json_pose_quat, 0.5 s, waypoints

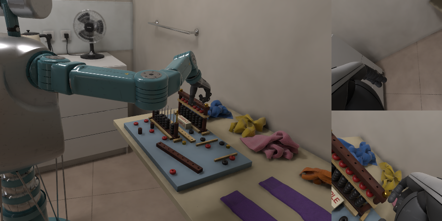R 562 -471 973, 0 1 -100, 95 -31 -1, 21, tips 17 22 106, 17 72 107, 6 44 74. L 318 345 825, -14 -1 -99, -99 0 14, 96, tips 15 12 123, 21 -106 124, 4 -106 125. Base. Camera -330 -959 1385, 74 54 -40, 61 -79 4
{"right": {"position": [0.562, -0.471, 0.973], "rotation": [0.004, -0.810, -0.587, 0.000], "gripper": 0.021, "thumb": [0.017, 0.022, 0.106], "index": [0.017, 0.072, 0.107], "middle": [0.006, 0.044, 0.074]}, "left": {"position": [0.318, 0.345, 0.825], "rotation": [0.051, 0.706, -0.705, -0.047], "gripper": 0.096, "thumb": [0.015, 0.012, 0.123], "index": [0.021, -0.106, 0.124], "middle": [0.004, -0.106, 0.125]}, "base": [0.000, 0.000, 0.000]}

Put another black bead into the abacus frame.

{"right": {"position": [0.574, -0.579, 0.925], "rotation": [0.001, -0.791, -0.612, -0.001], "index": [0.017, 0.073, 0.107]}}
